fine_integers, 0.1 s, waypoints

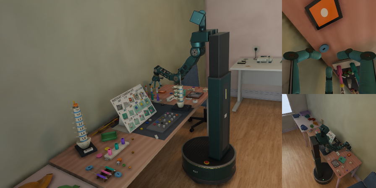R 624 -8 79, 9 21 -97, -67 73 9, 46, tips 0 -31 136, 27 16 136, -27 16 136. Base. Camera -843 1730 841, 66 -68 -33, -74 -66 -12
62354,-831,7931,-10628,27715,2383,4599,0,-3140,13634,2716,1568,13641,-2696,1556,13599,0,0,0

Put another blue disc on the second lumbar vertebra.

62464,1146,5931,-13793,27511,963,4595,0,-3141,13634,2715,1552,13606,-2726,1558,13611,-8,0,5
